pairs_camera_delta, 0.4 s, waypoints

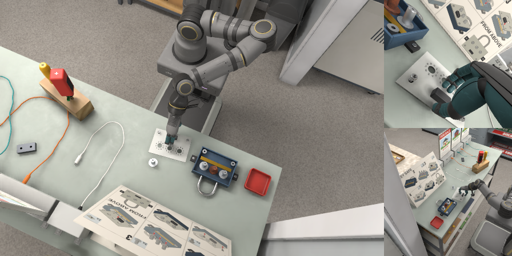R -71 32 1032, -11 44 89, -33 83 -45, 30, tips 13 17 104, 18 60 105, 4 60 105. Base. Camera 990, 9 -38 -92

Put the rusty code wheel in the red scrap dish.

position x=+45 y=+10 z=-54 rotation rx=-3.1 ry=+7.2 rz=+3.8 grip=-2 thumb thumb_x=+0 thumb_y=+2 thumb_z=+0 index index_x=+0 index_y=+0 index_z=+0 middle middle_x=+0 middle_y=+0 middle_z=+0 | base forward=+0 left=+0 turn_left=+0.0
